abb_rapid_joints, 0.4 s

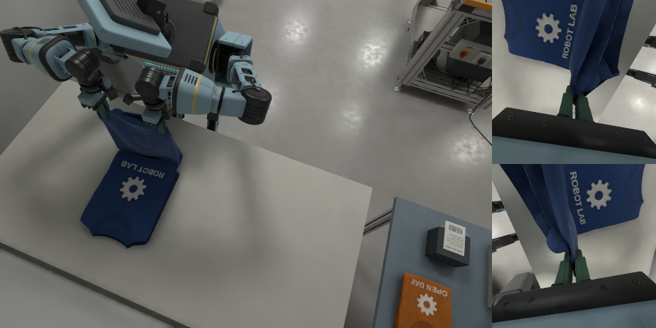R joints 144 32 -83 112 -71 100 -7, 431 -113 286, 14 -1 -99, 99 -2 14, 7. L joints 145 31 -84 111 -70 98 -8, 432 102 285, 13 0 -99, -99 1 -13, 6. Torso joints 366. Base. Camera 877 499 1159, -42 -8 -91, -28 96 4
T_ROB_R: MoveAbsJ [144.4,32.5,-82.7,111.7,-71.0,100.1,-6.9], vmax, fine, tool0;
T_ROB_R: g_MoveTo 7.3;
T_ROB_L: MoveAbsJ [145.2,30.8,-84.0,110.6,-70.5,98.4,-8.4], vmax, fine, tool0;
T_ROB_L: g_MoveTo 6.2;
Set_torso [365.7];
Set_base [0.0,0.0,0.0];

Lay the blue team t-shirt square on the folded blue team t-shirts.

T_ROB_R: MoveAbsJ [144.0,32.3,-83.0,110.8,-71.3,100.1,-7.6], vmax, fine, tool0;
T_ROB_R: g_MoveTo 6.4;
T_ROB_L: MoveAbsJ [144.8,30.7,-84.1,109.5,-70.6,98.6,-9.3], vmax, fine, tool0;
T_ROB_L: g_MoveTo 6.6;
Set_base [9.7,0.0,0.0];
